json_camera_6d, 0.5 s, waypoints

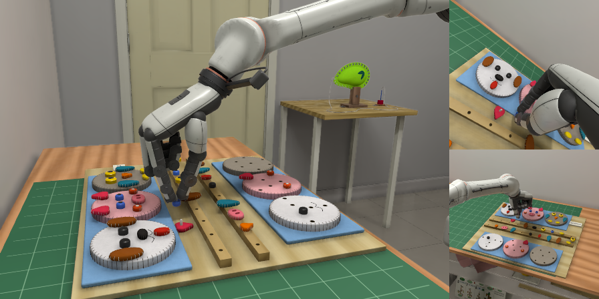R -88 74 687, -1 96 26, -95 7 -29, 0, tips 21 55 177, 23 77 179, 9 62 98, -14 58 86, -30 57 78. Base. Camera 321, 1 -96 -26
{"arm": {"position": [-0.088, 0.074, 0.687], "rotation": [0.300, 0.253, -0.920, -0.954, 0.073, -0.291], "gripper": 0.000, "thumb": [0.021, 0.055, 0.177], "index": [0.023, 0.077, 0.179], "middle": [0.009, 0.062, 0.098], "ring": [-0.014, 0.058, 0.086], "little": [-0.030, 0.057, 0.078]}, "base": [0.000, 0.000, 0.000]}

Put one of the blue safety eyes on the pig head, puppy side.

{"arm": {"position": [-0.052, 0.066, 0.693], "rotation": [0.300, 0.253, -0.920, -0.954, 0.072, -0.291], "gripper": 0.000, "thumb": [0.021, 0.059, 0.175], "index": [0.023, 0.072, 0.178], "middle": [0.009, 0.062, 0.097], "ring": [-0.014, 0.058, 0.086], "little": [-0.029, 0.057, 0.079]}, "base": [0.000, 0.000, 0.000]}
